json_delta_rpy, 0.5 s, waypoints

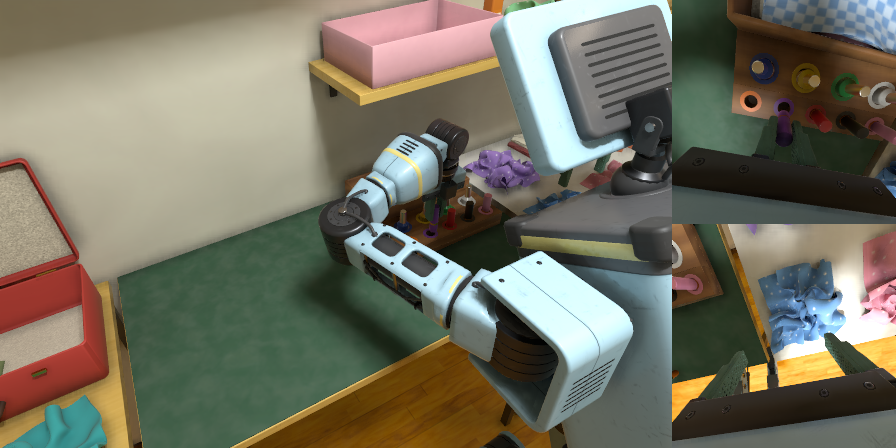R 396 -271 168, 1 0 -100, -1 -100 0, 107. L 512 67 109, 8 0 -100, 0 -100 0, 19. Base. Camera -148 611 762, 72 -31 -63, -44 -89 -7

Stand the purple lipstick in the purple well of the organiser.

{"right": {"position": {"x": -0.2, "y": 0.0, "z": 0.1}}, "left": {"position": {"x": 7.9, "y": 0.7, "z": -4.0}, "rotation": {"roll": 0.0, "pitch": -0.4, "yaw": 0.0}, "grip": 0.11}, "base": {"forward": 0.0, "left": -0.1, "turn_left": 0.0}}
